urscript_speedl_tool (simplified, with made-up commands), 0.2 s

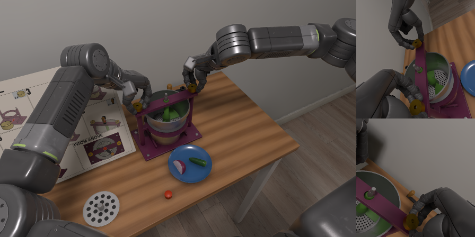R 63 480 557, 0 100 0, -52 0 85, 13, tips 10 35 123, 23 69 125, 5 58 123, -10 40 59, -21 40 53. L -100 480 470, -1 100 -1, -64 -1 -77, 19, tips 18 -29 124, 24 -61 124, 7 -64 124, -10 -40 58, -21 -41 53. Base. Camera 666, 2 75 67, 100 -2 0

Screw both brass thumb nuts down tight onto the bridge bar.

right: speedl(in_tool([0.001, 0.000, -0.001, 0.01, -0.01, 1.56]), a=5)
right: rq_move(255)
right: set_thumb([0.002, 0.007, -0.003])
right: set_index([-0.005, -0.003, 0.000])
right: set_middle([0.000, 0.000, 0.000])
right: set_ring([0.000, 0.000, 0.000])
right: set_little([0.000, 0.000, 0.000])
left: speedl(in_tool([-0.001, 0.002, 0.000, 0.03, 0.01, 1.57]), a=5)
left: rq_move(244)
left: set_thumb([0.000, 0.000, 0.000])
left: set_index([0.000, 0.000, 0.000])
left: set_middle([0.000, 0.000, 0.000])
left: set_ring([0.000, 0.000, 0.000])
left: set_little([-0.002, -0.005, -0.006])
set_base([0.000, 0.000, 0.00])
